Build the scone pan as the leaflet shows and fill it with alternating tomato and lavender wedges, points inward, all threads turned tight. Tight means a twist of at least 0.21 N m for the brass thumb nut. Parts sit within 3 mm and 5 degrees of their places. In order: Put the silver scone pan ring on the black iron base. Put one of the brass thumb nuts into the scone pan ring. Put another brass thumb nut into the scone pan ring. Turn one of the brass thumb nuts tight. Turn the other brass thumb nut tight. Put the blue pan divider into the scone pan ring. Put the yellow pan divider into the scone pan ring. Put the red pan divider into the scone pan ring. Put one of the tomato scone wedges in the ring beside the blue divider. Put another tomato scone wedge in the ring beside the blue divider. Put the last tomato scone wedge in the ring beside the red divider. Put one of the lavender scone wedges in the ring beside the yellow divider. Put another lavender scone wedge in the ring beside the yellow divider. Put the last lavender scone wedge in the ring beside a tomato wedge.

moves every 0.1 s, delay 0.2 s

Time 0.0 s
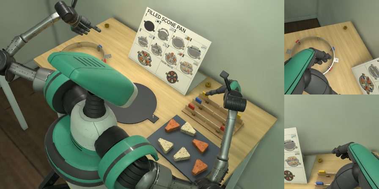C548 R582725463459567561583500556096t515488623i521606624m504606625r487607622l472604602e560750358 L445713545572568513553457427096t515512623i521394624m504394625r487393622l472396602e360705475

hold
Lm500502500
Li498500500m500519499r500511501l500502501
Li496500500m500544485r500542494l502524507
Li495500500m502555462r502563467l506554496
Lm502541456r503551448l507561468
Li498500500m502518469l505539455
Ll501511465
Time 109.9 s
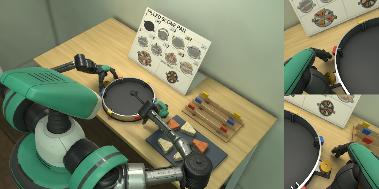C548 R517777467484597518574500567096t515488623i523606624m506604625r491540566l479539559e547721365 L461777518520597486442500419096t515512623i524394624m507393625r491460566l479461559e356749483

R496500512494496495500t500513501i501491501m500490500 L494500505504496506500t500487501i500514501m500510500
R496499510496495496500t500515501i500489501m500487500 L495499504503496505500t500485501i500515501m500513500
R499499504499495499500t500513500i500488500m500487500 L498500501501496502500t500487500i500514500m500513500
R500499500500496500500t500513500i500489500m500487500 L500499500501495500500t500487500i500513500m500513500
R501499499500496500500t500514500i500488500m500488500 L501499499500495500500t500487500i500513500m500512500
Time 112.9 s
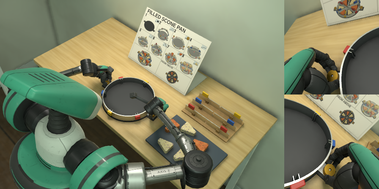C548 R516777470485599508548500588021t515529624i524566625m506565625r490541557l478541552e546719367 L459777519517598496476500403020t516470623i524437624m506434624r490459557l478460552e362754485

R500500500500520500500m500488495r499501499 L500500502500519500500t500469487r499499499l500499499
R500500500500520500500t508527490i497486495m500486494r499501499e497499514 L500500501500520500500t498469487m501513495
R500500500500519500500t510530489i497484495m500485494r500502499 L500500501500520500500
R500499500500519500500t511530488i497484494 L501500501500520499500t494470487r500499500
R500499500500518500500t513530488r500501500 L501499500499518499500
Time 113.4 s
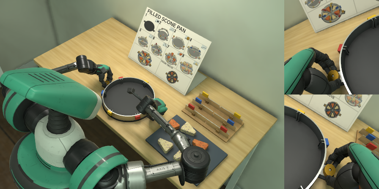C548 R516777470488598513575500567020t509530623i525565625m506566624r490542556l478542551e545720373 L458777520514599491445500416020t522470624i523435625m505435624r490458556l478458551e356748484

R500500500499512500500t515529489 L501499500499511500500t492470487m500511495
Rt516528489i496486495 L501499500500505500500t491471488i499514495
hold
Lt489471488m501511496
hold
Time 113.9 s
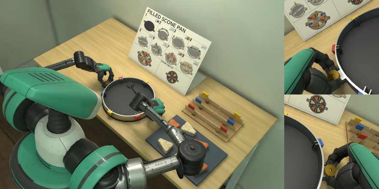C548 R515777470491598515587500550020t510530623i525563625m507566625r490543556l478542551e544721377 L458777520512599488430500429020t522470624i523436625m505436624r490457556l478458551e355746485

Rt514528489 L501499500500505500500
L501499500500510500500t488470487i498512496
L501499500499513500500
L501499500499512499500t487471487m501510496
L501499500500508499500t487471487
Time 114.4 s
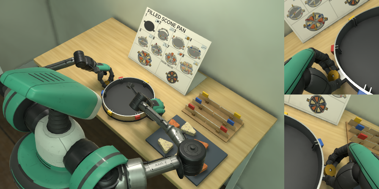C548 R515777470491598515586500550021t513529624i524564625m507566625r490543556l478542551e544721377 L458777520511599487424500435020t522471624i523436624m505436624r490457556l478458551e355745485

Rt513529488
Lt487470487m501511495
hold
hold
L501500500500506500500t495469487i498514496m501513495
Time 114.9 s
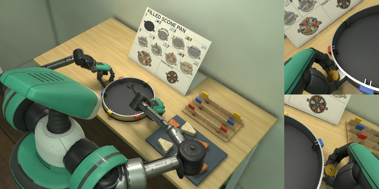C548 R515777470491599515586500550021t514529624i524564625m507566625r490543556l478542551e544721377 L459777520510598486418500442021t514471624i523435625m505435624r490457556l478458551e355745485

Rt513530488m498484493 L501500500500510500500
L501499500500508500500
hold
L501500499t495470487m500511495
hold
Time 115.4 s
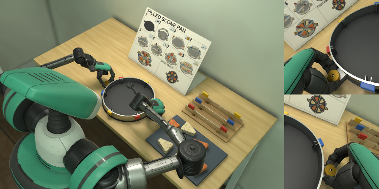C548 R515777470491599515586500551021t515529624i524564625m505566625r490543556l478542551e544721377 L458777520509599485414500449021t513471624i523435625m506435624r490457556l478458551e355744486

R502499499500500500500t510523492i497489496m500488495 L501500499500500500500t496477492i499511497m500508497
R502499499500495500500t503508498i499496499m500496499 L501500499500495500500t498492498i500504499m500503499
R502499499500489500500t500499500i500501500m500501500 L501499499500489500500t500501500i500499500m501500500
R502496499500491500500t500499500i500501500m500502500 L500497499500488500500t500501500i500498500m500498500
R501492499500495500500t500499500i500502500m500502500 L500493499500489500500t500501500i499497500m500498500
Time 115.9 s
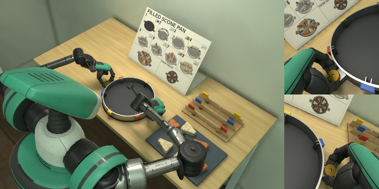C548 R515777470490599514582500558023t515527624i524565625m505566625r490543556l478542551e544721375 L459777520510598486419500442023t514473624i524435625m506435624r490457556l478458551e355744485

R500487500501496500500t499499500i500502500m500503500e501491496 L500489499500487500500t500501500i500497500m500498500
R500483500501496500500t500496499i500504500m500505500r500499501l500499501 L500485499500486500500t500505500i500496500m500495500r500501501l500501501
R500479500500497500500t500496500m501503500r500500503 L499481499500487501500t501504500m500496500r500500503
R499477500499498501500i500503500r500499504l501498505 L499478500500490501500r500502506l501502505
R500478500500498500500r500497505l501499503 L500477500500494500500i500499500r500501504l501501504
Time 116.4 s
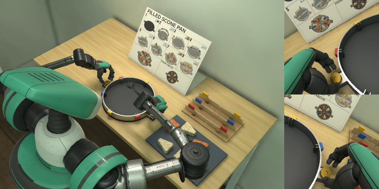C548 R516771470489598514577500564031t515524624i524569625m505570625r490543557l478541551e545718373 L459772520513598488433500426032t513477624i524430625m506430625r490458557l478459551e355744485

R500482500500499500500i499501500r500498506l501499506 L500479500500497500500m500500501r500503504
R499489500 L500487499r500502503l501501503
Rr500501503l500499504 L500495499r500501503
Rr500500502l500500502 Ll501501502
Lr500500502l500500502
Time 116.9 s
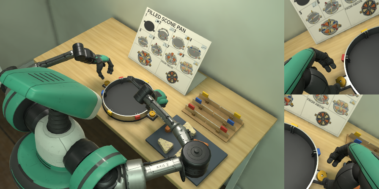C548 R516762470488598513576500565034t515522624i523571625m506571625r490540564l479539558e545714372 L459762520514598490440500420034t514478624i524429625m506429625r490461563l479461557e357742488

Lr500500501
R500499500 Lt501503501i500495501m500504498
Lt500514502i497484502m499517486
Lt500525501i494475501m499524470
Lt500529498i493474498m501522456
Li494482496m501511468
Lt501511497i497491497
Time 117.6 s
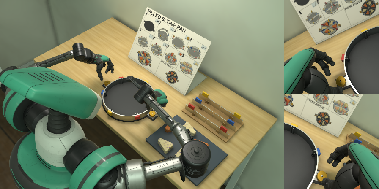C548 R516762470488598513576500565034t515522624i523571625m506571625r490540566l479539560e545714372 L459762520514598490440500420047t514491626i521413628m505446610r490460566l479461559e357742488

Lm500501494
Lm500499496
hold
Ri500501500
Rt500495501i500507502m500494497
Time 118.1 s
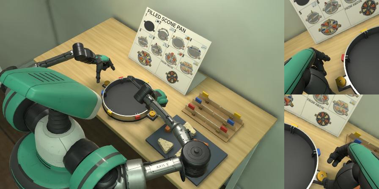C548 R516762470488598513576500565034t515522624i523571625m506571625r490540566l479539560e545714372 L459762520514598490440500420070t515512623i515397625m506457576r490460566l479461559e357742488

Rt500484502i497519502m499480483
Rt500473500i496528500m499475467
Rt500472498i494526497m501481460
Rt500481497i494515496m501492471
Rm501499485
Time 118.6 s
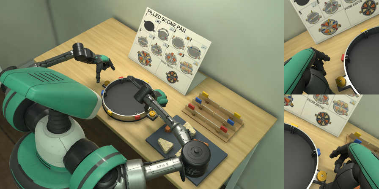C548 R516762470488598513576500565061t515497625i519600626m505545592r490540566l479539560e545714372 L459762520514598490440500420071t515512623i515396624m506456575r490460566l479461559e357742488

Rm500500493
Rm500500496
hold
hold
hold
hold
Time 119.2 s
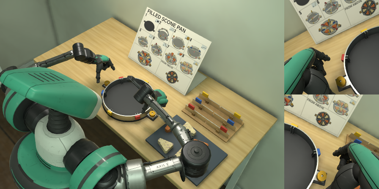C548 R516762470488598513576500565069t515488623i515601625m506544574r490540566l479539560e545714372 L459762520514598490440500420071t515512623i515396624m506456575r490460566l479461559e357742488

hold
R510500498502500502500t500503501i500497500 L512500497499500499500t500490502i500504501
R520500495504499504500t500509501i500491500 L525499493497501497500t500484502i500509501
R530500493506499505500t500511501i500490500e506504469 L538499489497501496500t500483501i500512500
R536500492508498506500t500512500e505504464 L546499487496501495500t500488500
R540500491509498507500t500511500i500492499e503506461 L551499485496502494500t500489500i500503498
R542500490509499508500t500512500i500489500 L552498485496502494500t499487500i499506499
